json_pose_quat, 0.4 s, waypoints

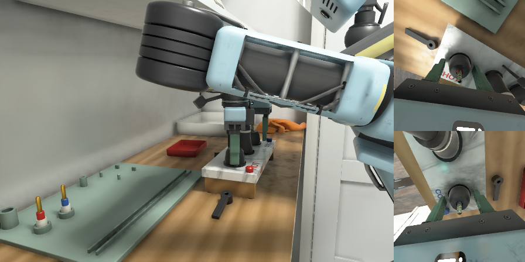R 400 -103 86, 0 -1 -100, 100 6 -1, 64. L 388 100 86, 1 1 -100, 31 -95 0, 64. Base. Camera 179 714 287, 44 -87 -21, -89 -44 -3
{"right": {"position": [0.400, -0.103, 0.086], "rotation": [0.001, 0.685, 0.728, -0.005], "gripper": 0.064}, "left": {"position": [0.388, 0.100, 0.086], "rotation": [0.003, -0.988, -0.155, -0.004], "gripper": 0.064}, "base": [0.000, 0.000, 0.000]}

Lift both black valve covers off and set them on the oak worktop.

{"right": {"position": [0.399, -0.102, 0.083], "gripper": 0.043}, "left": {"position": [0.388, 0.100, 0.083], "rotation": [0.003, -0.988, -0.155, -0.005], "gripper": 0.043}}
